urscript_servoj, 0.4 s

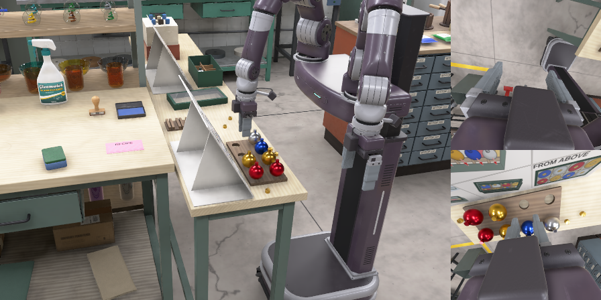R joints -30 26 41 93 -1 21 32, 369 -11 107, 0 -1 -100, 0 -100 1, 30. L joints 60 15 25 104 0 36 -60, 239 500 225, 0 0 -100, 0 -100 0, 94. Torso joints 795. Base. Camera 834 1357 841, -24 -84 -49, -96 27 2
servoj([-0.5272, 0.4504, 0.7107, 1.6223, -0.0262, 0.3626, 0.5553]) # right
rq_move(174) # right
servoj([1.0484, 0.2694, 0.4359, 1.8159, -0.0021, 0.6201, -1.0467]) # left
rq_move(0) # left
set_torso([0.795])
set_base([0.000, 0.000, 0.0000])

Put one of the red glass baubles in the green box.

servoj([-0.7355, 0.6437, 0.5979, 1.3885, 0.0036, 0.5084, 0.7362]) # right
servoj([1.0483, 0.2690, 0.4357, 1.8162, -0.0008, 0.6214, -1.0477]) # left
set_base([0.000, 0.000, -0.0001])
